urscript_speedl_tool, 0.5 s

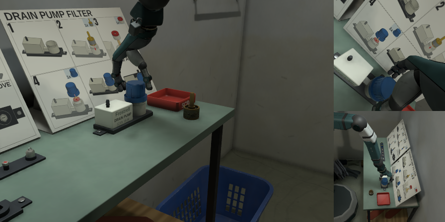R -79 217 799, 24 97 -2, -80 20 56, 76, tips 15 1 124, 21 92 125, 4 93 125. Base. Camera 1122, 1 33 94, 100 -2 0

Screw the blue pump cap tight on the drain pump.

speedl(in_tool([0.005, 0.005, 0.012, 0.63, -0.25, -0.99]), a=5)
rq_move(51)
set_thumb([0.000, 0.000, 0.000])
set_index([0.000, 0.000, 0.000])
set_middle([0.000, 0.000, 0.000])
set_base([0.000, 0.000, 0.000])
